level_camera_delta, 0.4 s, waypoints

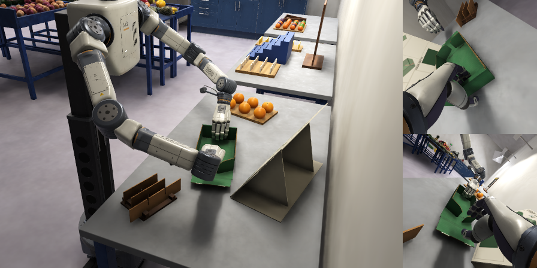R 49 676 949, 8 90 43, 14 -44 89, 40, tips 15 19 124, 21 74 125, 4 74 125, -13 75 122, -28 77 109. L 98 748 1301, 0 100 1, 20 0 98, 46, tips 15 -17 124, 21 -77 125, 4 -78 125, -12 -78 121, -28 -80 109. Base. Camera 1624, 2 50 87, 100 -4 0

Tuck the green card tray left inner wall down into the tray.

R497527490504501500499t500500500i500500500m500500500r500500500l500500500 L500500500500500500501t500500500i500500500m500500500r500500500l500500500 B500500500
